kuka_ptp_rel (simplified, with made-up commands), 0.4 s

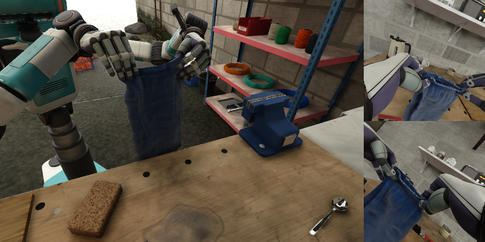R joints 92 22 -61 119 9 -107 66, 598 -34 404, 70 -10 -71, 70 -11 70, 0, tips 17 39 123, 21 54 121, 4 51 124, -12 48 120, -28 50 106. L joints 85 39 -48 83 102 -52 39, 662 59 401, -10 -88 -46, -96 20 -18, 0, tips 17 -40 123, 22 -54 121, 3 -48 124, -13 -47 119, -28 -50 106. Torso joints 274. Camera 914 -318 566, -44 69 -58, 84 55 2

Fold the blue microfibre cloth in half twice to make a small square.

R: PTP_REL {A1 -0.55, A2 1.35, A3 -1.41, A4 0.57, A5 -3.04, A6 2.20, A7 0.38}
L: PTP_REL {A1 0.47, A2 -1.22, A3 -0.26, A4 -1.48, A5 -0.30, A6 -0.05, A7 -0.42}
